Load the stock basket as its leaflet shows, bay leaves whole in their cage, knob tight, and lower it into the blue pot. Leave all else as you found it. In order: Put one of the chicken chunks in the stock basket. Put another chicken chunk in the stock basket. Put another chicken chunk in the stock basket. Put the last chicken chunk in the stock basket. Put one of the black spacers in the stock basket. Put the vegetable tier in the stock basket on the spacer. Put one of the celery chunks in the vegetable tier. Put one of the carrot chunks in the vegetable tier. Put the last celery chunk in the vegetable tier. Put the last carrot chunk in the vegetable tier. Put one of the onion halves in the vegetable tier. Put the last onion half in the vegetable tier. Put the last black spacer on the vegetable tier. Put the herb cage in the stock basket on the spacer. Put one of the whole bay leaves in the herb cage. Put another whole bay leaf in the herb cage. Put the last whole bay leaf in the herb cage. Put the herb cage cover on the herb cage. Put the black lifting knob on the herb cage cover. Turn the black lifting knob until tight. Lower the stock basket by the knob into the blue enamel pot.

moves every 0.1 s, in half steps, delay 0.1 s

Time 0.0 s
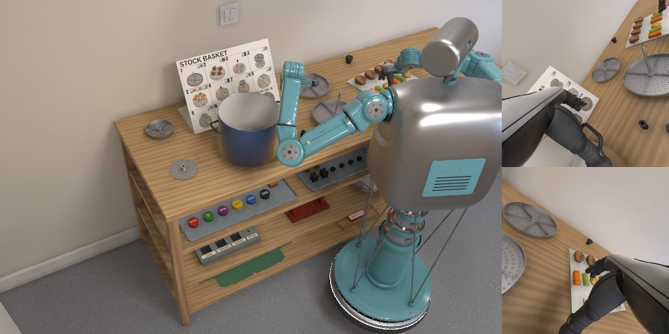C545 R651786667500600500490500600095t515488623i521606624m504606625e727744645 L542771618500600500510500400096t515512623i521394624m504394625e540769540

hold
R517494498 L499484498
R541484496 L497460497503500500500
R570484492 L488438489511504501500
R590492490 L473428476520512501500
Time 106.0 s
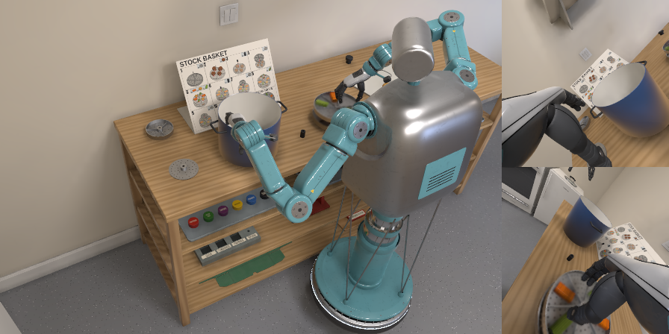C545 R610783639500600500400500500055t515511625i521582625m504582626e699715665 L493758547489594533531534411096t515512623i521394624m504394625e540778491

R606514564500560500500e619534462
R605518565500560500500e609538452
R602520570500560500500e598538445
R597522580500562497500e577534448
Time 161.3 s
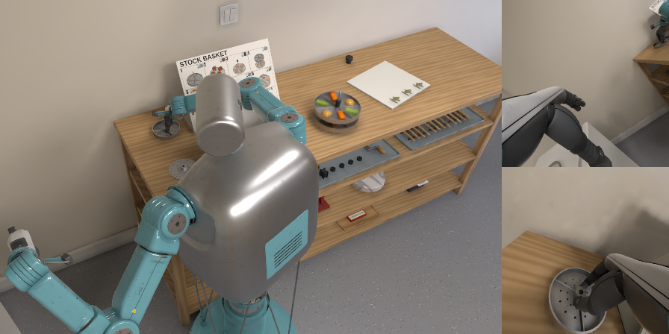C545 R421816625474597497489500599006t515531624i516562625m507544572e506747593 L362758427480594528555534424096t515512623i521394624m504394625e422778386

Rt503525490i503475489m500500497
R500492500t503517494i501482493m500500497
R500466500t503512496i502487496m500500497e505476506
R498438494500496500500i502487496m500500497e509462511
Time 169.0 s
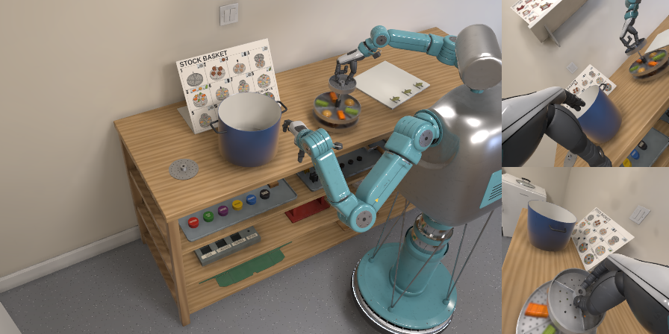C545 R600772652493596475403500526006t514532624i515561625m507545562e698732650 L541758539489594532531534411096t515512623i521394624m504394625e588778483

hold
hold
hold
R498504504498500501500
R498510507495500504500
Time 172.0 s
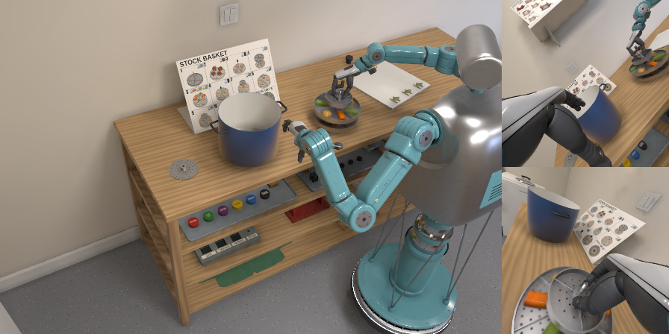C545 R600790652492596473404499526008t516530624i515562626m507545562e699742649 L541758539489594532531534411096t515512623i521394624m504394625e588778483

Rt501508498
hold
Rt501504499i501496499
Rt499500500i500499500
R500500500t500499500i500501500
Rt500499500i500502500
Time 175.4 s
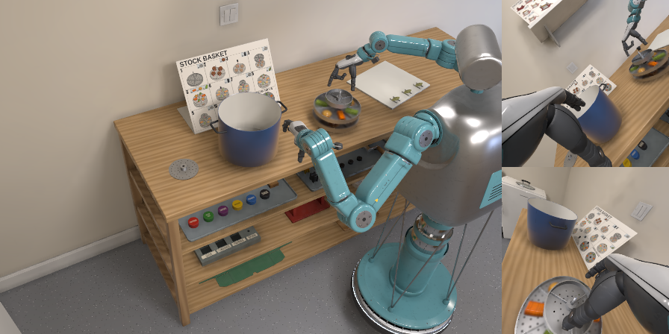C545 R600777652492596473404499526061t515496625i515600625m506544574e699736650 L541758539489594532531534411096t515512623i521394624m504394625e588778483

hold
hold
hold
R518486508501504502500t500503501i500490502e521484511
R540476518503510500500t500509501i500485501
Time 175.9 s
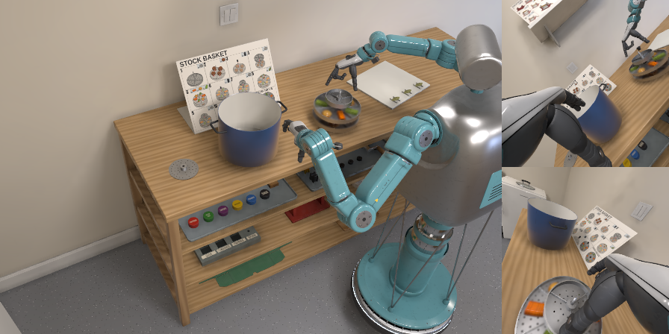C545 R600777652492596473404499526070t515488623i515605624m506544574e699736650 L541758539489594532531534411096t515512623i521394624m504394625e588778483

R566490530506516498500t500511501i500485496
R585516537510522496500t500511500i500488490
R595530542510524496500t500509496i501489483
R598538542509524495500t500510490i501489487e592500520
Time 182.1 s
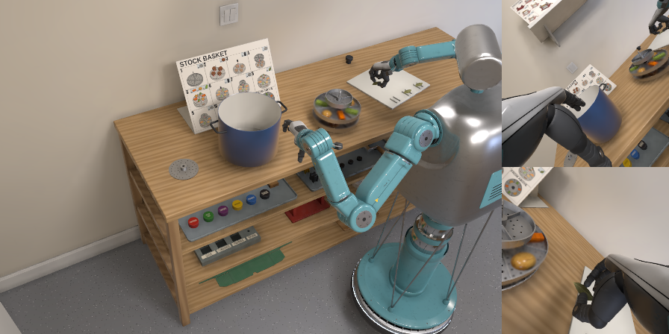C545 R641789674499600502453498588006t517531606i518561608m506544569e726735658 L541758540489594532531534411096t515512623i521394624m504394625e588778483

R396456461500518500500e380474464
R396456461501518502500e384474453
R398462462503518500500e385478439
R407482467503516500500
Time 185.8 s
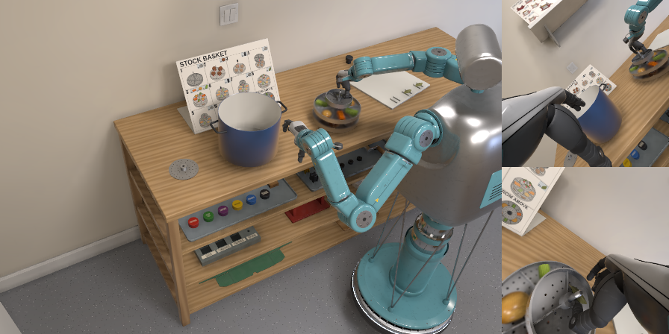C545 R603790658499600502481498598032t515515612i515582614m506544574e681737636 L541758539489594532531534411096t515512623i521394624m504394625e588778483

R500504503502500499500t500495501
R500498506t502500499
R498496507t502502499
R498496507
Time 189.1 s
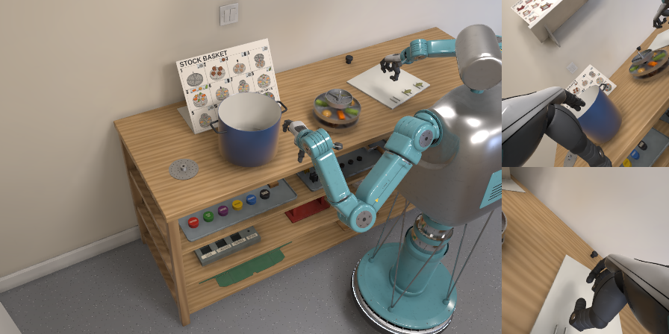C545 R662791692499600502456497590021t516521606i517571607m506544574e743735659 L541758539489594533531534411096t515512623i521394624m504394625e588778483

R615528556500486500500t500501500i500499500m500500501
R617528554500486500500t500502500i500499500m500500499
R614530554500486500500t501500501i500501501m500500501
R611532554500486500500
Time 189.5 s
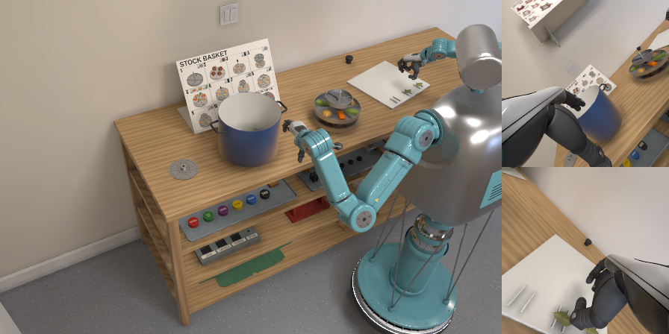C545 R687797704498600502447497585018t516523606i517570607m506544573e764736653 L541758539489594533531534411096t515512623i521394624m504394625e588778483

R606540551500488500500i500501500
R595546544500490500500
R558554526500492500500e510508494
R522554510
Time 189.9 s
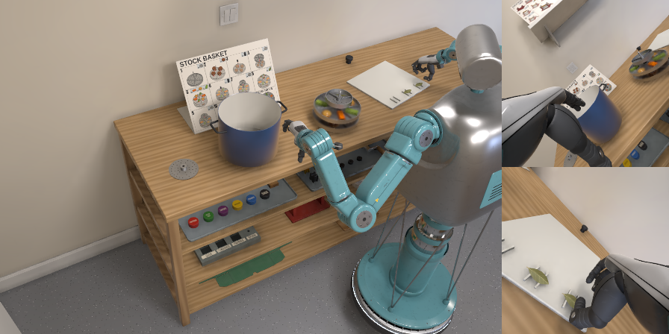C545 R708806714498600502440497580019t517523607i517571607m506544574e775739647 L542758539489594533531534411096t515512623i521394624m504394625e588778483

R500534503
hold
hold
hold
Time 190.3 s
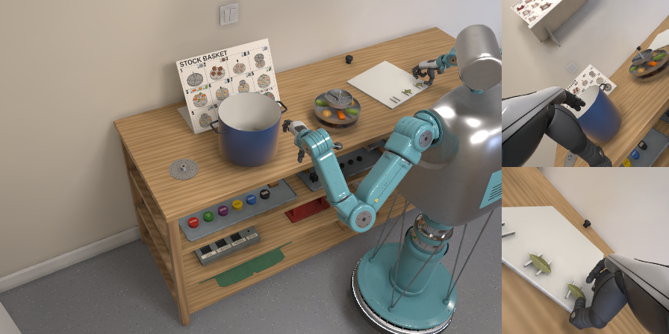C545 R709812715498600502439497579019t517523607i517571607m506544574e774740648 L541758539489594532531534411096t515512623i521394624m504394625e588778483

hold
R500500500
R497506500
R494514500502498499500
R493522501
R494524500499498498500
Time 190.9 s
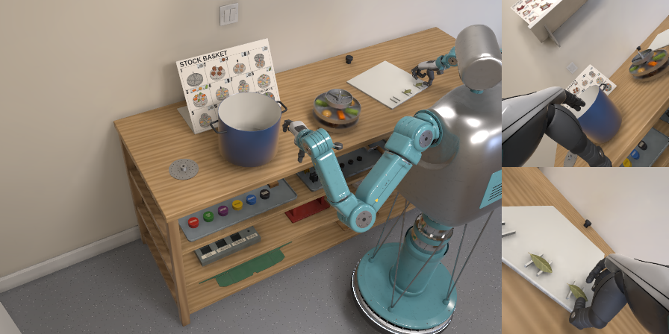C545 R708814715498600502439497579019t517523607i517571607m506544574e773741648 L541758539489594532531534411096t515512623i521394624m504394625e588778483

R497518500
hold
hold
hold
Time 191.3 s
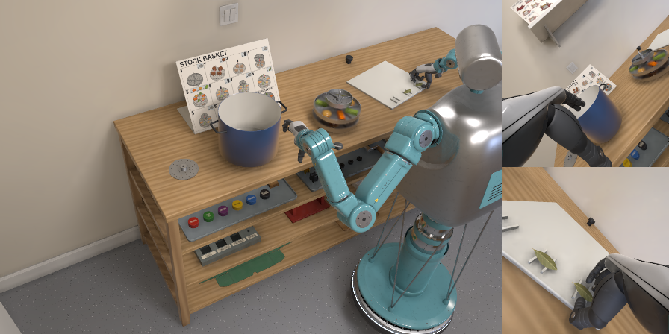C545 R707817715499600502438498578019t517523607i517571607m506544574e771742649 L541758539489594532531534411096t515512623i521394624m504394625e588778483

R500504500t500505499i500495500
R501508502501500502500
Ri500495500
R500502500t500502500i500495500
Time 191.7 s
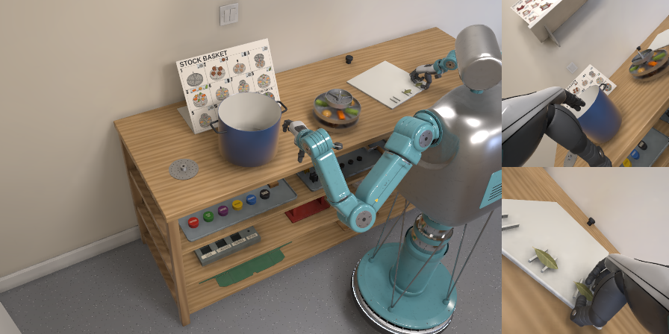C545 R707818715498600502438497578013t517527606i517567608m506544574e771743649 L541758539489594532531534411096t515512623i521394624m504394625e588778483

Ri500495500
Rt500502500i500495500
Rt500503500i500495500
Ri500499500
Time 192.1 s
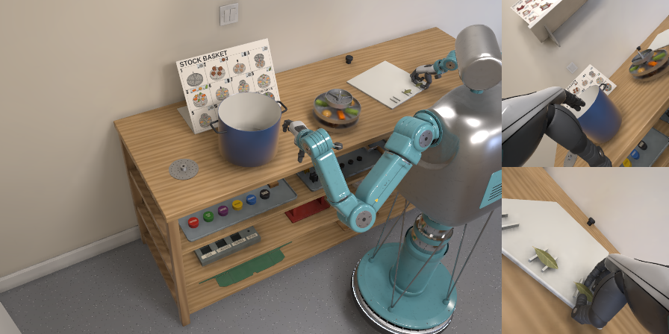C545 R707818715498600502438497578008t517529606i518561608m506543574e771743649 L541758539489594532531534411096t515512623i521394624m504394625e588778483

Rt500501499i500498499m500500499
Rm500500497
R501500502t501502499i501497499
R501498502m500500497
R500496500m500500497
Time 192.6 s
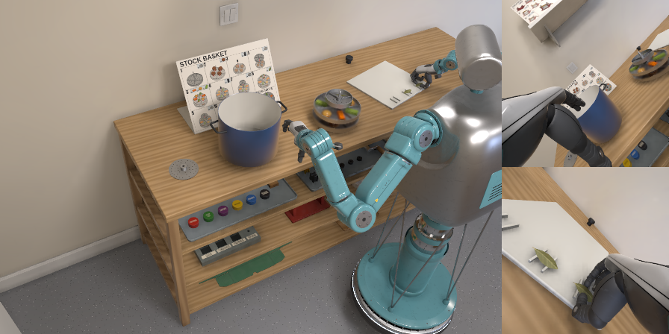C545 R707818715498600502438497578006t518530606i518560608m506544571e771743649 L541758539489594532531534411096t515512623i521394624m504394625e588778483

R500492500
R500488500
R500488500
hold
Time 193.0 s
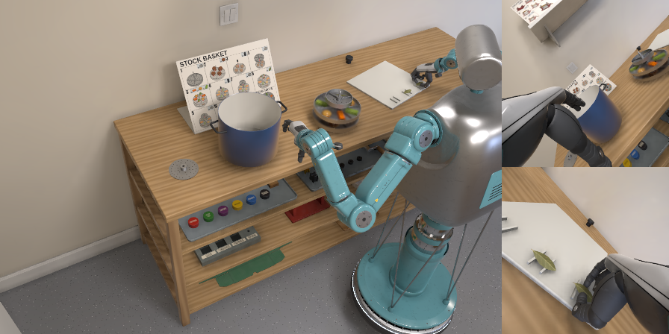C545 R707816715498600502438497578006t518531606i519560608m506544569e772742649 L541758539489594532531534411096t515512623i521394624m504394625e588778483

R500498500
hold
hold
R500470500
R495442497
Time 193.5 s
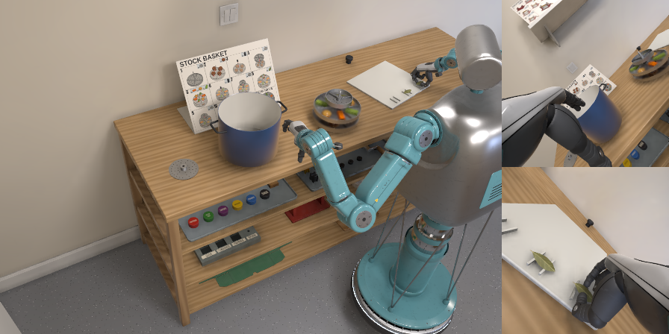C545 R708815715498600502438497578006t518531606i519560608m506544569e772742649 L541758539489594532531534411096t515512623i521394624m504394625e588778483

R469432482500496500500
R438440466499490498500
R415452455499488498500e478482514
R403462447500486500500e465484520
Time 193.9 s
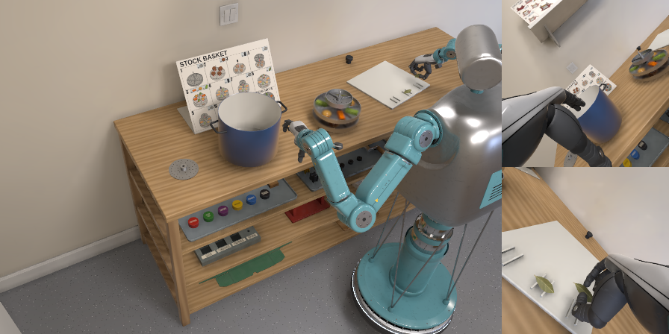C545 R699802710498600502434497575006t518531606i519560608m506544569e773738649 L541758539489594532531534411096t515512623i521394624m504394625e588778483

R399470442500486500500e456490523
R396472442500486500500e449494524
R396474442500486500500e442494525
R396474442500484500500e433492524
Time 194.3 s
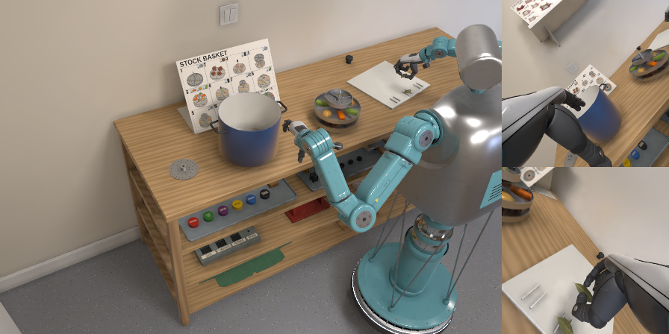C545 R677795698498600502427497568006t518531606i519560608m506544569e764735653 L542758539489594532531534411096t515512623i521394624m504394625e588778483

R396472442500484500500e431492521
R396472442500486500500e428490518
R397474444498486501500e423490515
R397474444498486501500e416490510
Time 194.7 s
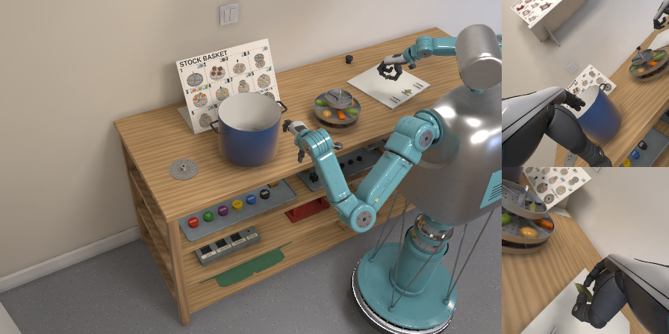C545 R655789685498600502420497560006t518531606i519560608m506544569e749734658 L541758539489594532531534411096t515512623i521394624m504394625e588778483

R397472444500486500500e412488506
R398472441500486500500e409488500
R396474442500484500500e407488494
R397472444501484502500e406488487
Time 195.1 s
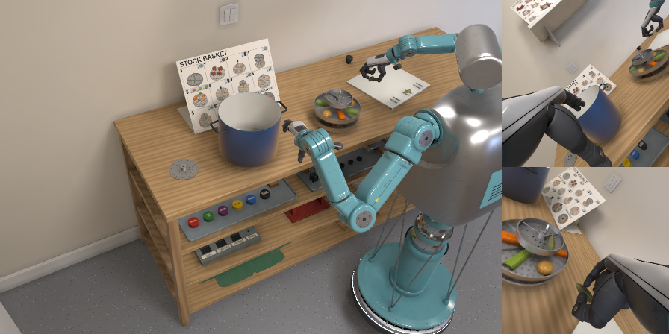C545 R632783672498600501414498551006t518531606i519560608m506544569e730731659 L541758539489594532531534411096t515512623i521394624m504394625e588778483

R399474442501486502500e405490480
R399472442500486500500e404490473
R396474442500486500500e402492464
R397480444501486502500e405494456
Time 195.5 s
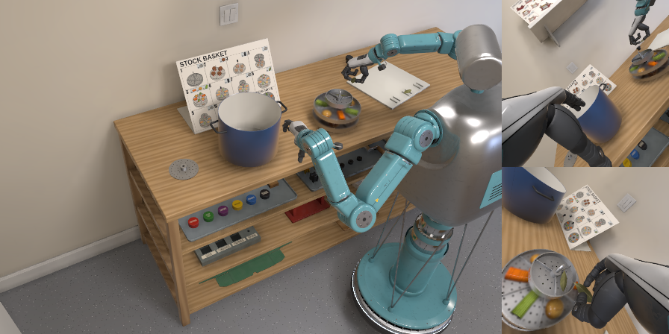C545 R611778660499600501409498541006t518531606i519560608m506544569e709729654 L542758539489594532531534411096t515512623i521394624m504394625e588778483

R410496449501486502500e417502454
R426518458500490503500e430514457
R456538477500494503500
R486546493
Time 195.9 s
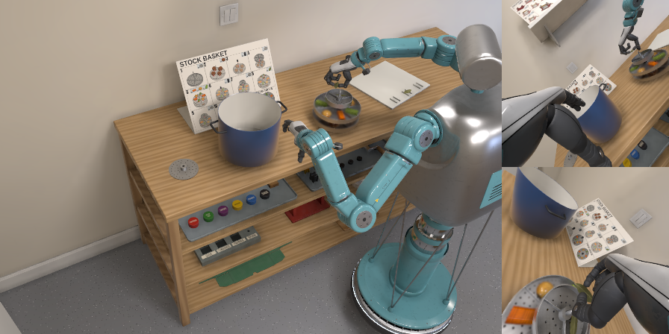C545 R593779650498600501406498533006t518531606i519560608m506544569e690729645 L541758539489594532531534411096t515512623i521394624m504394625e588778483

R501532502
R501512502
hold
hold
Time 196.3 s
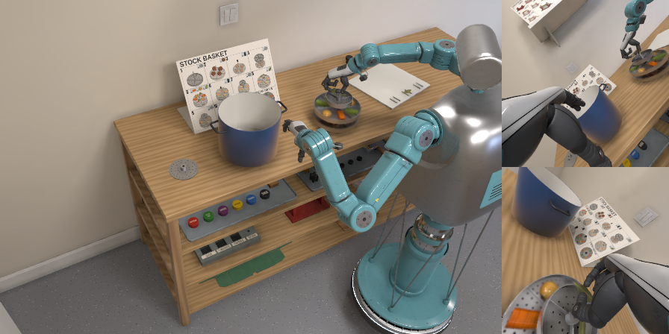C545 R592784650497600501406497533006t518531606i519560608m506544569e689733643 L541758539489594532531534411096t515512623i521394624m504394625e588778483

R502502499500488500500
R505506496500476500500
R506512495500470500500
R505518493500470500500
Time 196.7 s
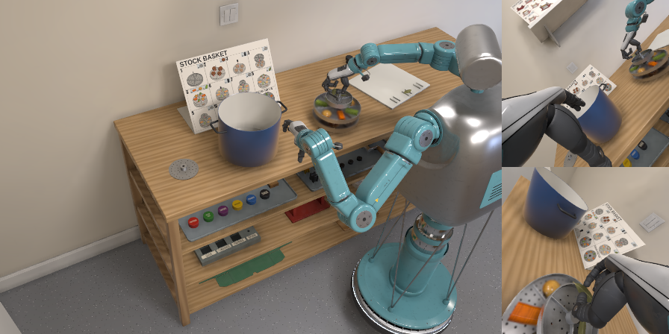C545 R592785649497600501402497522006t518531606i519560608m506544569e690734644 L541758539489594532531534411096t515512623i521394624m504394625e588778483

R502522496499478498500
R502524499499488498500
R500520497500494500500
R502514499
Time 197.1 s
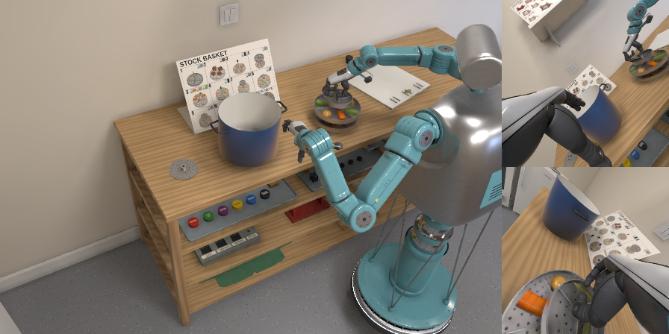C545 R593790648498600500400498508006t518531606i519560608m506544569e690738644 L541758539489594532531534411096t515512623i521394624m504394625e588778483

hold
R500502500
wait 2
Rt499500500i500498499
Rt499500500i500499500
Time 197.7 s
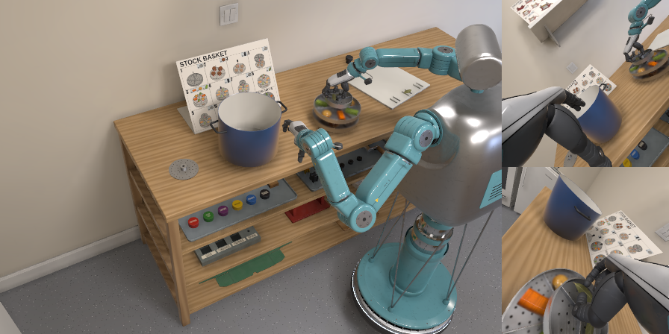C545 R593791648497600500400497507006t518531606i519560608m506544569e690739644 L541758539489594532531534411096t515512623i521394624m504394625e588778483

Rt500499500i500501500
Rt500499500i500502500
Rt501497501i500503500
Rt500496500i499505500m500500501
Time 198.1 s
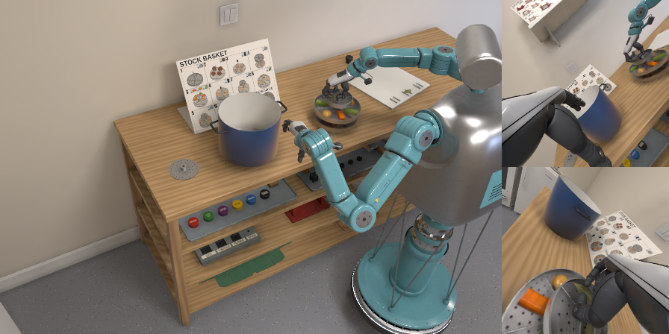C545 R593791648498600500400497507007t518530606i519561608m506544569e690739644 L541758539489594532531534411096t515512623i521394624m504394625e588778483

Rt499492501i498510500m500500503
Rt497488502i498514500m500500504
Rt497487508i498516506m500500504
Rt498491505
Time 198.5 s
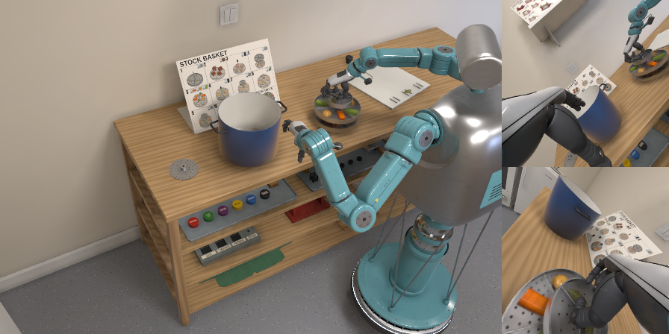C545 R593791648497600500400497507021t517521608i517571608m506543571e690739644 L541758539489594532531534411096t515512623i521394624m504394625e588778483

Rt499494503
Rt501496501
Rt500498501
R498500501
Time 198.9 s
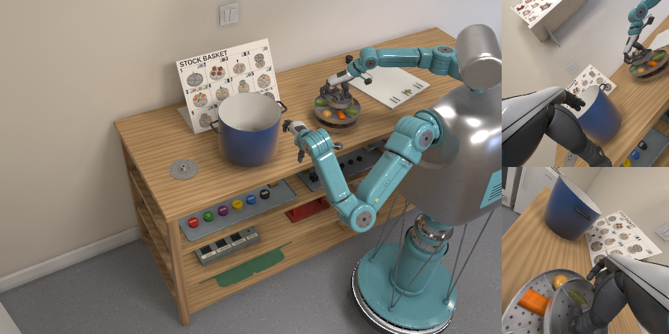C545 R593791648498600500400497507037t515511613i516582614m506543574e690739644 L541758539489594532531534411096t515512623i521394624m504394625e588778483

R497500500t500501500
R494498500
R493498501
R493496501
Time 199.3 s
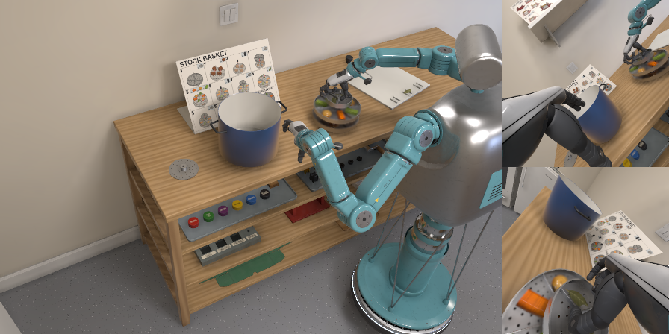C545 R592791648498600500400497507037t516511614i516582614m506543574e689739643 L541758539489594532531534411096t515512623i521394624m504394625e588778483

R493496501
R493498501
R493498501
R492498499
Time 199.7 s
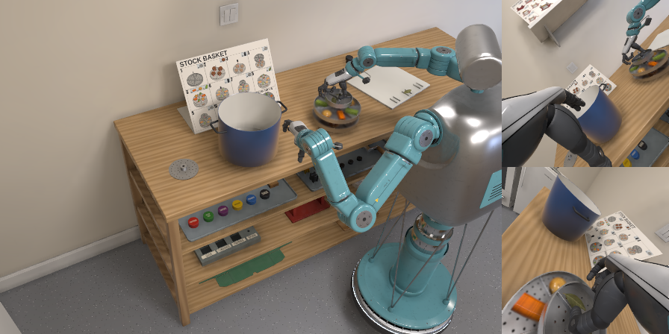C545 R591790648498600500400497507036t516511613i516582614m506543574e688739642 L541758539489594532531534411096t515512623i521394624m504394625e588778483

R493498501
R493498501
R493496501
R493496501
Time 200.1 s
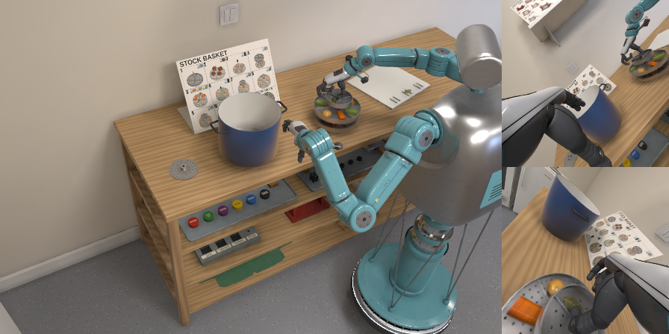C545 R589790649498600500400498507036t516511613i516582614m506543574e686739641 L541758539489594532531534411096t515512623i521394624m504394625e588778483

R493498501
R494498500
R494498500
hold
